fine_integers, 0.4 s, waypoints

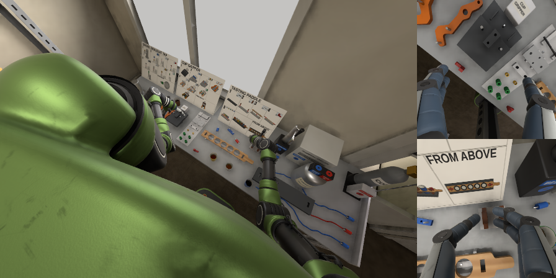R 627 1 112, 53 -6 -85, -4 -100 4, 21, tips 0 -20 146, 12 19 146, -12 19 146. L 438 591 155, 3 3 -100, 64 -77 0, 126, tips 0 75 145, 12 -74 147, -12 -74 147. Base. Camera 85 38 990, 37 25 -90, 57 -82 0
62729,136,11225,29685,-390,8507,2116,0,-1963,14567,1151,1862,14634,-1152,1862,14634,43791,59080,15503,-29390,-10637,-667,12610,0,7519,14543,1152,-7409,14653,-1151,-7409,14653,0,0,0

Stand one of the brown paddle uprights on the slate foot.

62890,542,7547,29703,-256,8500,2033,0,-1726,14571,1152,1680,14640,-1151,1680,14640,43799,59081,15495,-29380,-10638,-683,12610,0,7519,14542,1152,-7410,14652,-1151,-7410,14652,6,0,4
